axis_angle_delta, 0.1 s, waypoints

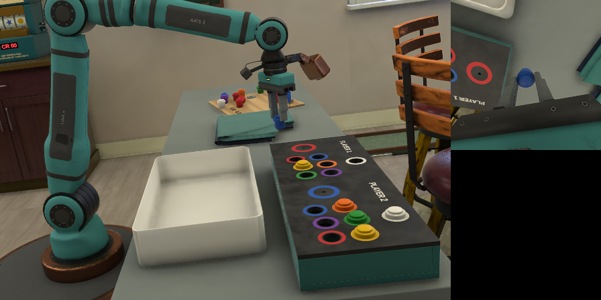R 708 -188 878, 0 1 -100, -35 94 1, 33. Base. Camera 393 -1473 1238, 11 94 -32, 98 -16 -12

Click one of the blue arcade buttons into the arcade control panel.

position: -1.6 -9.9 0.0; rotation: -0.87 0.49 -0.11 0.5; gripper: 0.0
base: 0.0 0.0 0.0
